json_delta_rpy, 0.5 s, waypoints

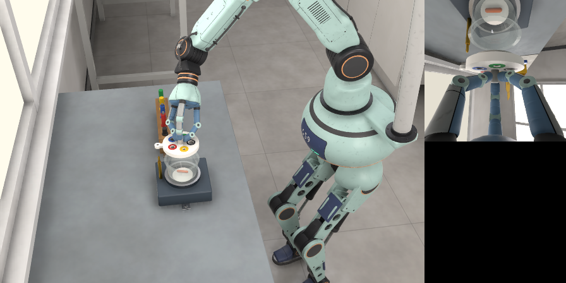R 529 19 200, 40 66 -64, -57 73 39, 10, tips 0 -14 145, 11 6 145, -11 6 145. Base. Camera 866 1035 1109, -30 -69 -66, -92 39 0

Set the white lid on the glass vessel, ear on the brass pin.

{"arm": {"position": {"x": -0.4, "y": 0.0, "z": -16.3}, "rotation": {"roll": -2.2, "pitch": 0.8, "yaw": 4.1}, "grip": 0.08, "thumb": {"thumb_x": 0.0, "thumb_y": 20.5, "thumb_z": -12.7}, "index": {"index_x": -26.0, "index_y": -15.2, "index_z": -20.1}, "middle": {"middle_x": 24.4, "middle_y": -14.5, "middle_z": -17.9}}, "base": {"forward": 0.0, "left": 0.2, "turn_left": 0.0}}
